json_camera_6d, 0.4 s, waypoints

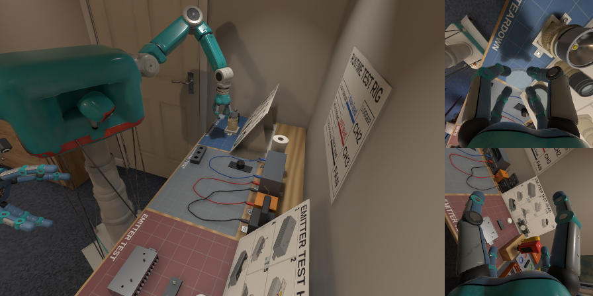R -350 101 437, 91 24 34, 19 48 -86, 126, tips 0 -73 123, 72 0 123, 0 72 123, -72 0 123. L -5 -174 1162, -6 82 58, 51 -47 72, 39, tips 0 26 122, 26 0 122, 0 -26 122, -26 0 122. Base. Camera 664, 5 -81 -58
{"right": {"position": [-0.350, 0.101, 0.437], "rotation": [0.368, -0.845, -0.388, 0.193, 0.478, -0.857], "gripper": 0.126, "thumb": [0.000, -0.073, 0.123], "index": [0.072, 0.000, 0.123], "middle": [0.000, 0.072, 0.123], "ring": [-0.072, 0.000, 0.123]}, "left": {"position": [-0.005, -0.174, 1.162], "rotation": [-0.859, -0.336, 0.387, 0.509, -0.471, 0.720], "gripper": 0.039, "thumb": [0.000, 0.026, 0.122], "index": [0.026, 0.000, 0.122], "middle": [0.000, -0.026, 0.122], "ring": [-0.026, 0.000, 0.122]}, "base": [0.000, 0.000, 0.000]}

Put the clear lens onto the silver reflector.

{"right": {"position": [-0.350, 0.101, 0.438], "rotation": [0.368, -0.845, -0.388, 0.193, 0.478, -0.857], "gripper": 0.126, "thumb": [0.000, -0.073, 0.123], "index": [0.072, 0.000, 0.123], "middle": [0.000, 0.072, 0.123], "ring": [-0.072, 0.000, 0.123]}, "left": {"position": [0.055, -0.236, 1.191], "rotation": [-0.920, -0.272, 0.281, 0.385, -0.509, 0.770], "gripper": 0.024, "thumb": [0.000, 0.018, 0.119], "index": [0.015, 0.000, 0.119], "middle": [0.000, -0.014, 0.117], "ring": [-0.015, 0.000, 0.118]}, "base": [0.000, 0.000, 0.000]}
